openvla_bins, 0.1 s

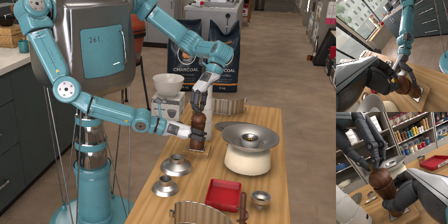R 111 77 1471, 67 16 72, 67 29 -69, 38, tips 15 20 124, 21 73 125, 4 74 125. L 117 -13 1438, -2 92 38, 61 -30 74, 9, tips 15 -35 124, 24 -60 125, 6 -60 125. Base. Camera 1490, 2 -92 -38

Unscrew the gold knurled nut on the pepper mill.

128 128 128 128 128 128 62 128 128 128 128 128 128 128 128 128 128 128 128 129 93 113 0 128 128 128 128 128 128 128 128 128 128 128 128
